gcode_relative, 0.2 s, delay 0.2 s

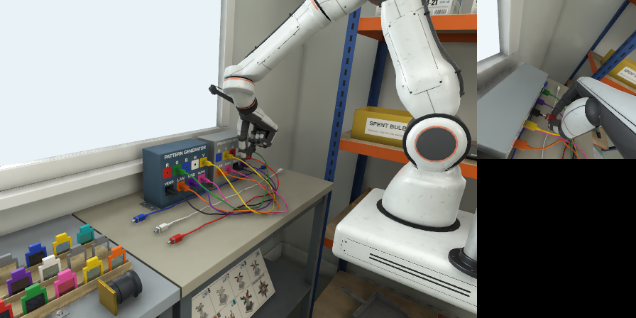R 598 -75 123, 16 -2 -99, -9 -100 1, 0, tips 21 51 177, 23 80 178, 9 65 88, -14 61 79, -31 59 72. Base. Camera 6 783 427, 56 -77 -30, -79 -61 6

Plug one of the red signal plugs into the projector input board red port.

G91 G1 X0.7 Y-0.2 Z-0.2 A0.0 B0.0 C0.0 S0.3
M100 (thumb) -0.9 -6.4 3.0
M100 (index) -1.7 6.7 3.0
